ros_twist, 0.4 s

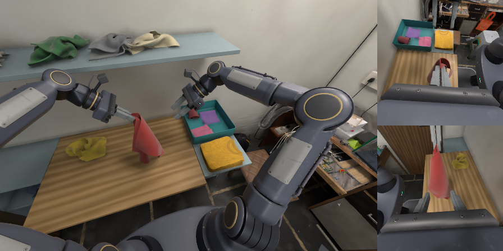R 485 -92 1188, 0 77 -64, 100 0 0, 52. L 485 85 1202, 0 -68 -74, -100 0 1, 2. Base. Camera 50 -22 1573, 65 -19 -73, -28 -96 0

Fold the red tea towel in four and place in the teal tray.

right_twist: {linear: {x: 0.001, y: 0.002, z: -0.036}, angular: {x: 0.21, y: 0.00, z: 0.00}}
right_gripper: {position: 0.055}
left_twist: {linear: {x: 0.000, y: -0.002, z: -0.006}, angular: {x: 0.40, y: 0.00, z: 0.00}}
left_gripper: {position: 0.002}
cmd_vel: {linear: {x: 0.000, y: 0.000}, angular: {z: 0.000}}
